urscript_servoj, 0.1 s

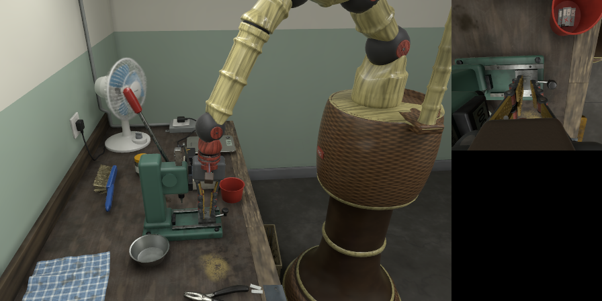R joints -20 44 31 77 -3 25 112, 629 211 64, 6 0 -100, -100 0 -6, 17. Torso joints 328. Camera 647 1035 702, -8 -88 -46, -100 9 0
servoj([-0.3460, 0.7655, 0.5369, 1.3484, -0.0466, 0.4295, 1.9562])
rq_move(222)
set_torso([0.328])

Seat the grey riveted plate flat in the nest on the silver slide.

servoj([-0.3436, 0.7681, 0.5347, 1.3483, -0.0365, 0.4301, 1.9452])
rq_move(233)
